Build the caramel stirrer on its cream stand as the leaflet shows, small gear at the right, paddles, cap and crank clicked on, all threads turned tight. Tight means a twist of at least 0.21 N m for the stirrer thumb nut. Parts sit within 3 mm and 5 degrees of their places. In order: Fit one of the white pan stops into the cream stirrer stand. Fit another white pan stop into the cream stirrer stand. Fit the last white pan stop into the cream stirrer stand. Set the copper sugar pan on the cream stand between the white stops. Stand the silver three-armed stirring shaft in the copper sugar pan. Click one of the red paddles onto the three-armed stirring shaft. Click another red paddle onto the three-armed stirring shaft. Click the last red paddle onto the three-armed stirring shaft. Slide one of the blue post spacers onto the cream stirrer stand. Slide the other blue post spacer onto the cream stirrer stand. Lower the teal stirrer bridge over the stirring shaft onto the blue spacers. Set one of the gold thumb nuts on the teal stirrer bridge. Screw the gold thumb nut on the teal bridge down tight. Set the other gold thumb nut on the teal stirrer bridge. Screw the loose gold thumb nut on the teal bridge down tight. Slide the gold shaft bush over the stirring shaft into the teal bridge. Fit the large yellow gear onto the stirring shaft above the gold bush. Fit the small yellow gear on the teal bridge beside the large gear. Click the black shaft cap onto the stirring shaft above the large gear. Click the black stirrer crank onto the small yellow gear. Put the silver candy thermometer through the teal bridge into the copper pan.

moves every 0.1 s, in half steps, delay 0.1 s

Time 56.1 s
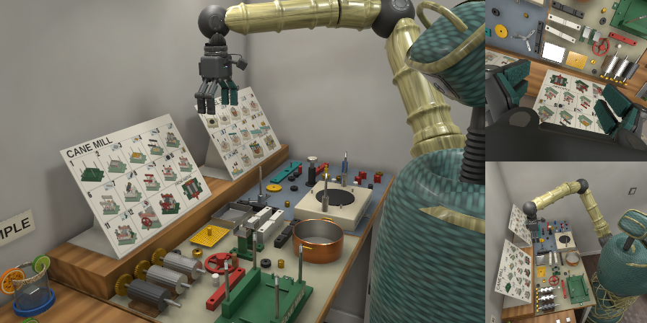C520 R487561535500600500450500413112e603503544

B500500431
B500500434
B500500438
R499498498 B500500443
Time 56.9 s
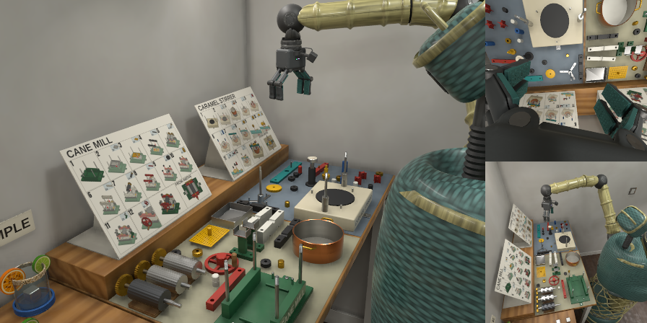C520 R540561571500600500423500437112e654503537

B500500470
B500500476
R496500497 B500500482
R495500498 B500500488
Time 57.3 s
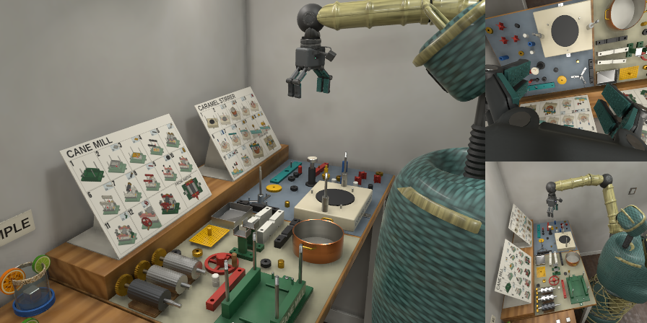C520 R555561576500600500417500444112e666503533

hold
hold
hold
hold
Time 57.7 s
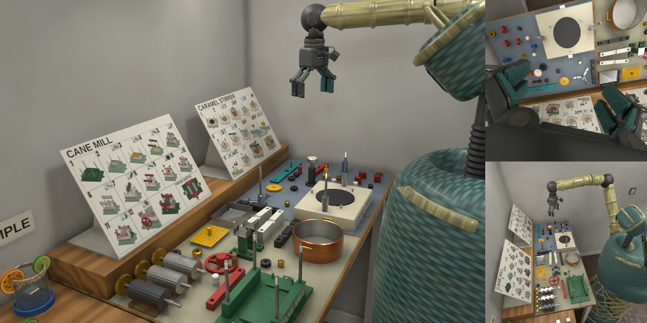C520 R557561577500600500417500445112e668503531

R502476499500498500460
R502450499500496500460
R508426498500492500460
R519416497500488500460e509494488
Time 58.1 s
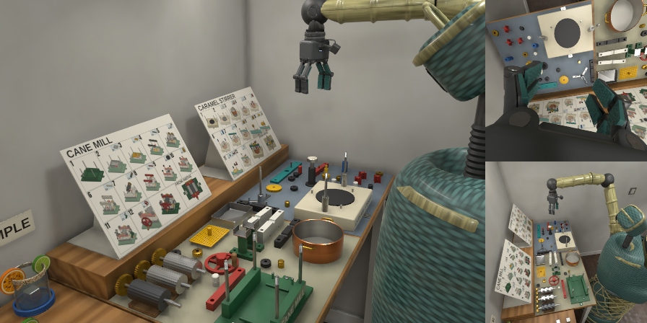C520 R557551577500600500419500442067e667501529

R532422496500486500467e520498491
R545436499500488500500e531500490
R558456498500488500500e545504491
R569474497500488500500e558510494
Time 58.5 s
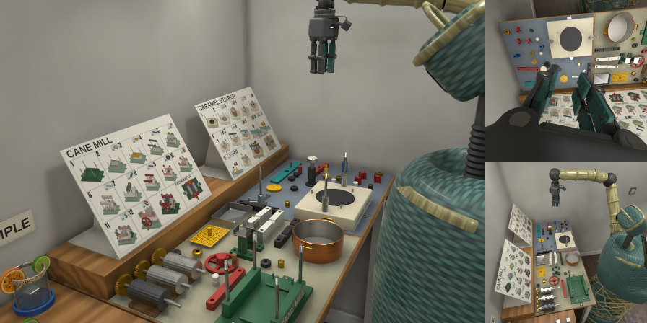C520 R567537576499600500425500434034e675501527

R584490504499488498500e572520498
R593496516499486498500e576528502
R591500533500484500500e568534509
R580500548500486500500e553534514
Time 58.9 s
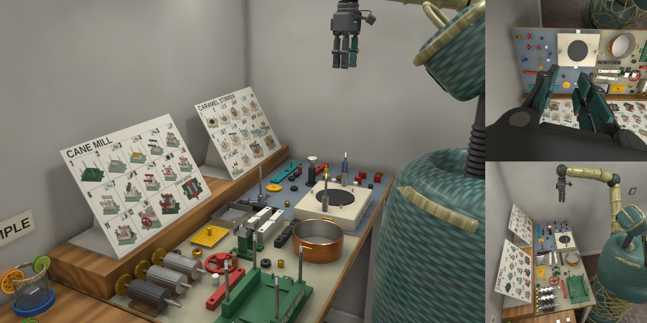C520 R586536580499600500432500427034e690507527

R563504554499488498500e533530519
R544510551499488498500e517524518
R530524543501490497500e514522517
R522540532502492499500e517524518
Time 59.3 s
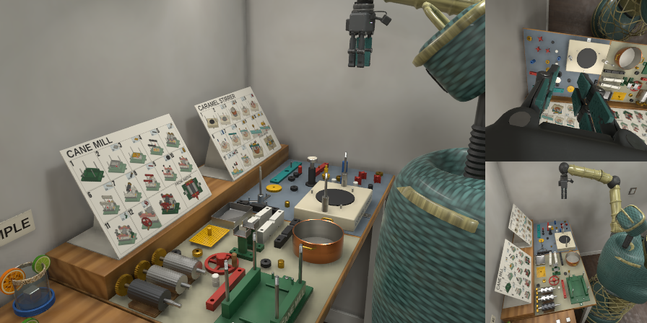C520 R597538591500600500439500421034e696513531

R517562527502490499500e523530522
R515582524500488500500e527536524
R511598521500486500500e528542526
R509604516500484500500e529546528
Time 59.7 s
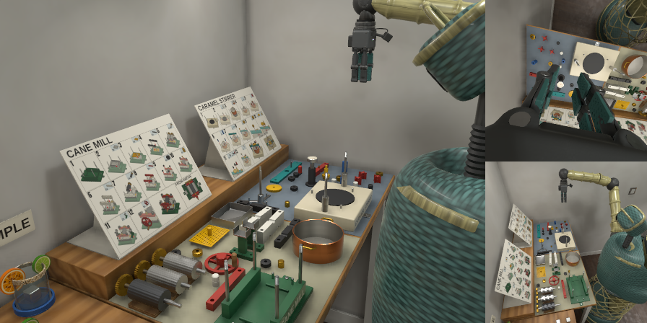C520 R601555596500600500446500416034e702521536

R507606512500482500500e526546527
R507610510500484500500e525546525
R507610508500484500500e522546524
R504610507500484500500e520544524
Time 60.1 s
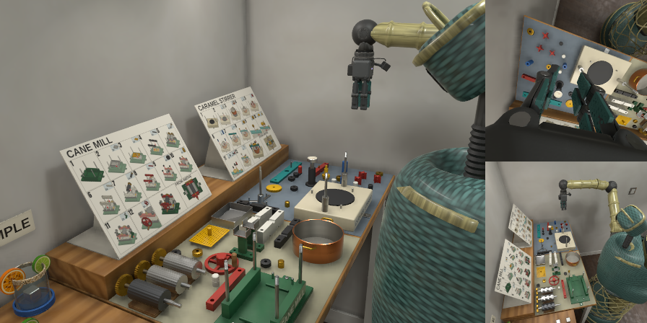C520 R602579599500600500457500410034e707531542

R502610504500484500500e518544524
R501608502500484500500e515544524
R504608503500484500500e512544523
R504610503500484500500e510544522
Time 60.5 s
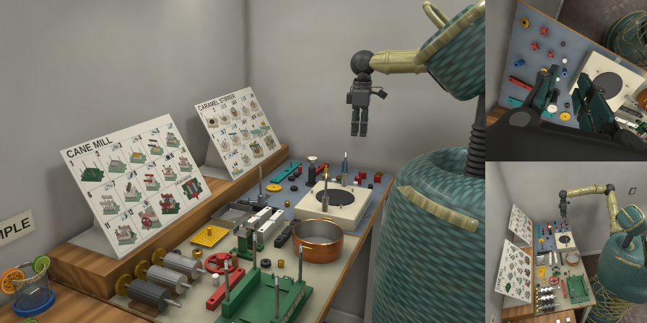C520 R603604600500600500469500405034e710540547

R501610502501484502500e507540521
R500608500501482502500e504538520
R502606499500484500500e501538522
R500600500500486500500e498536522
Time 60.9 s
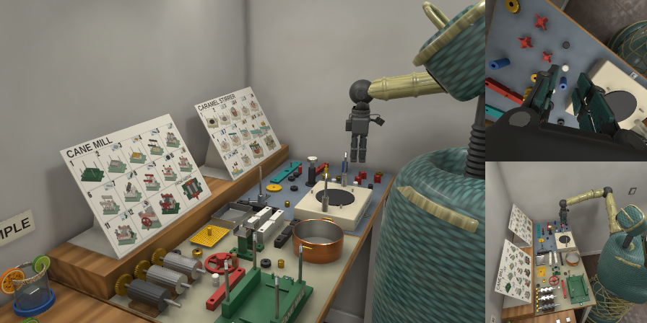C520 R603628600500600500481500402034e711549552

R499580498500490500500e498526517
R501558497e497518511
R499528498
hold
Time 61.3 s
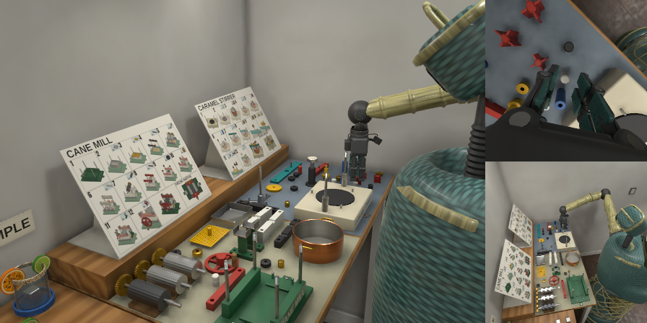C520 R603641600500600499485500401034e710553555

hold
hold
hold
R500500500
R500508500
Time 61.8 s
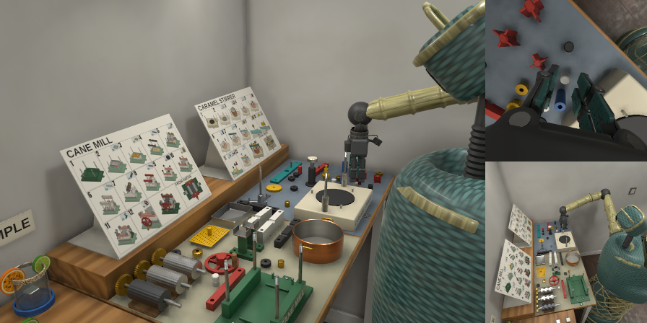C520 R603641600500600500485500401034e710553555

R496524502
R496536502
R498536501
R499526498
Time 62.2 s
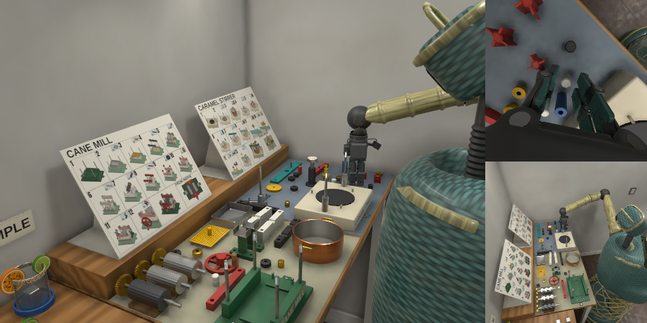C520 R603646601500600500485500401034e709554556

R499512498
hold
hold
R500498500500500500475
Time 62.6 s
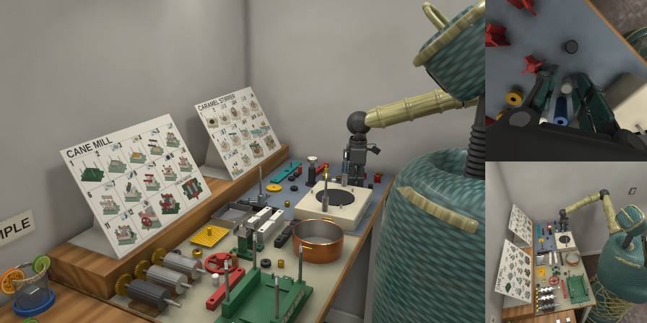C520 R603649601500600500485500401034e708554557

hold
hold
hold
hold
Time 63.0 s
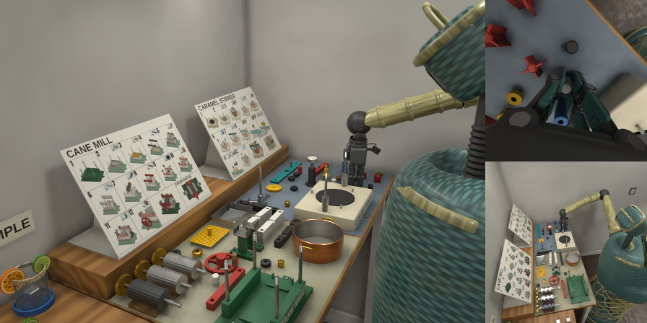C520 R603649601500600499485499401013e708554557

hold
R499488498500500500496
R499466498500500500504e511498494
R498440496500498500500
R498420496500494500500
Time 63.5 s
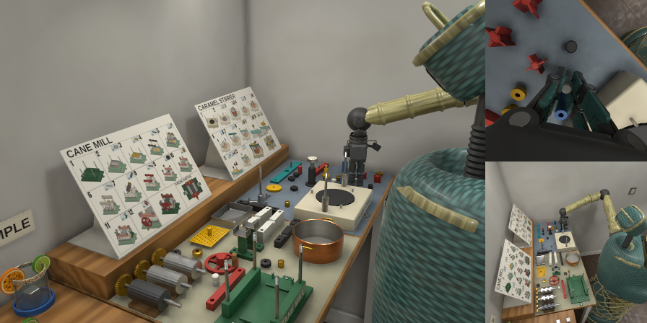C520 R603645601500600500485500401013e709554556

R497406495500492500500e510474481
R496396493500492500500e507474480
R495394491500492500500e503470480
R494396485499492498500e499468482
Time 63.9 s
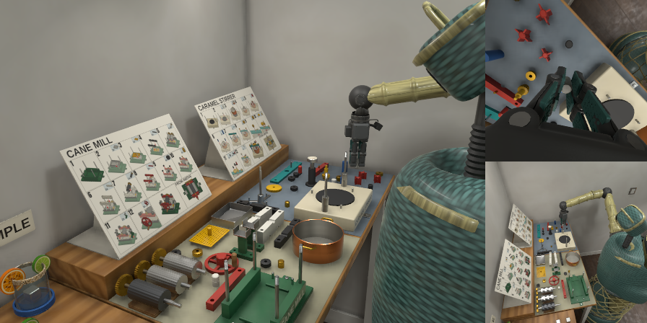C520 R602621600499600500492500400013e711547551

R491400480499492498500e497466481
R488410474500492500500e495468482
R487424468500494500500e496472484
R486440462500494500500e495476487
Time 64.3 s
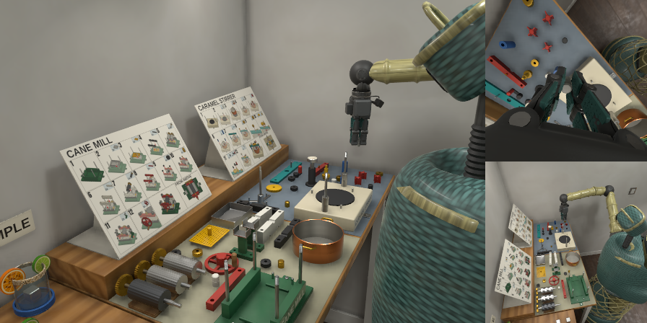C520 R601603595499600500497500400013e711542548

R482458455e496480488
R479476448500496500500
R479498445499494498500
R480518447497494499500
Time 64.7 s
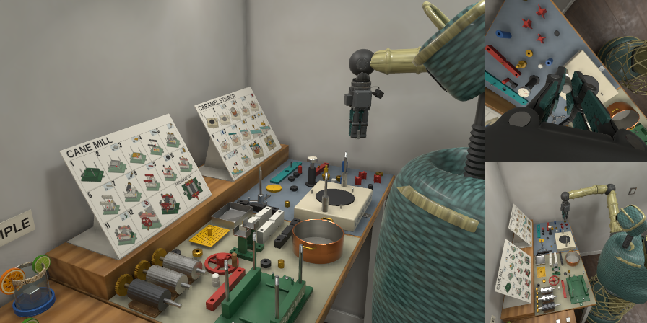C520 R597596583500600501501501400013e710536545

R482536450498496501500
R484552458498496501500e500512509
R488570465500494500500e497520515
R490588473500492500500e497524520
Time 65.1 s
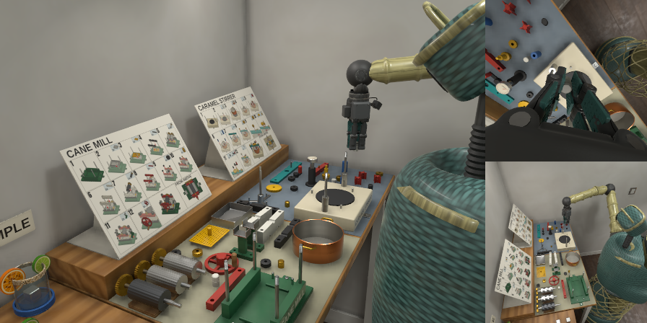C520 R593607574501600500505500400013e709538546

R492594481498492501500e495524521
R495594487499492503500e494528522
R497584490501494502500e495528521
R500566496
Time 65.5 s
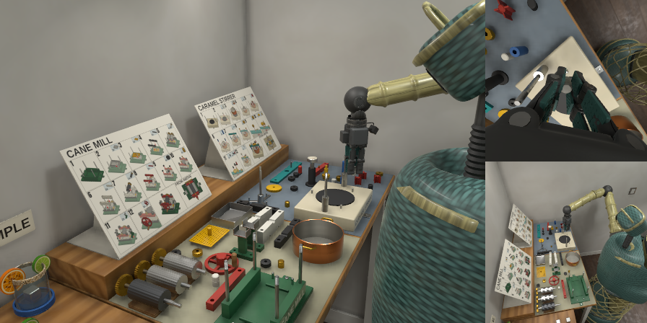C520 R592625571500600500510500401013e708542550

R499540498
R499516498
hold
hold
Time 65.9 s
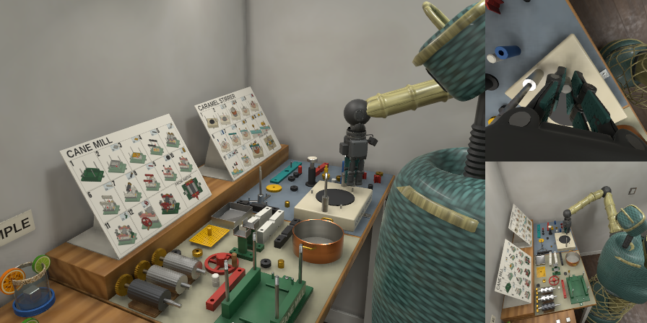C520 R592633571500600500511500401013e707545552

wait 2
R500500500
R500504500
R500508500
R500510500
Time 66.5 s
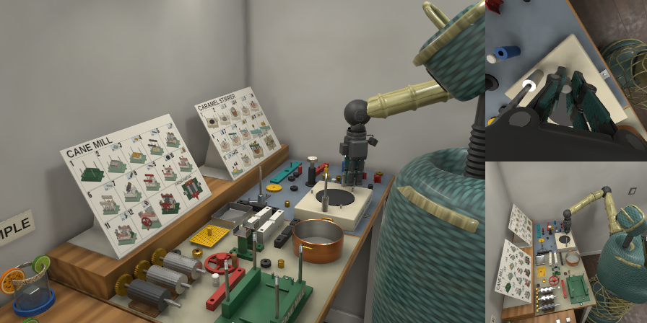C520 R592634571500600500511500401013e707545553

R500510500
R499512498
R499512498
R500512500
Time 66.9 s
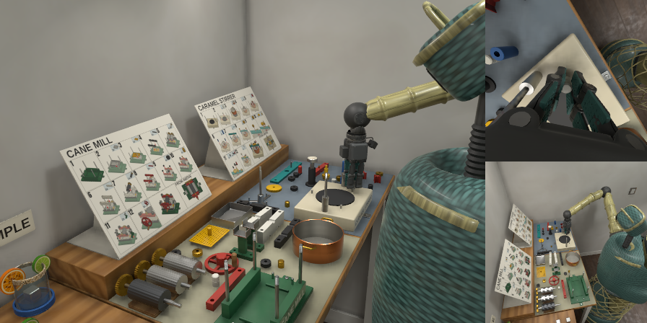C520 R592636571500600500511500401013e706546553

R500512500
R500512500
R500512500
hold
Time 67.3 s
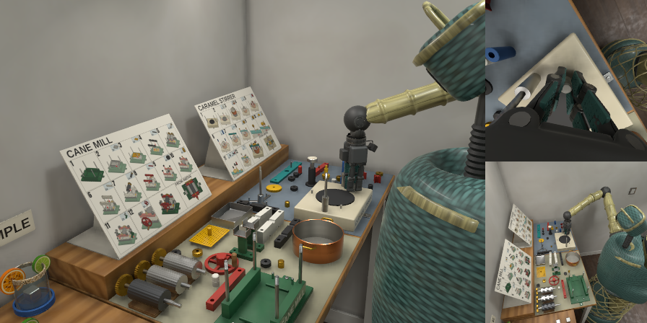C520 R592638571500600500511500401013e706546554

hold
R500500500
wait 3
R500500500500500500515
hold
hold
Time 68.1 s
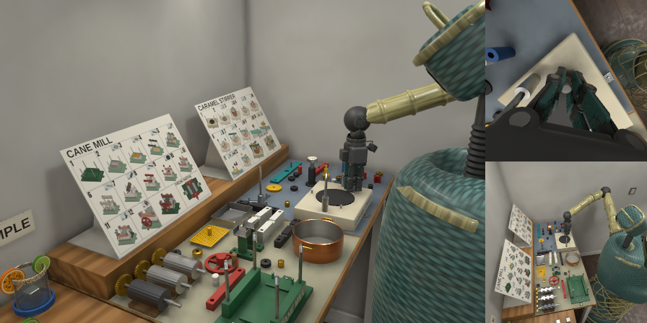C520 R592638571499600500511500401018e706546554

hold
R499494498
R499476498
R500454500500500500506
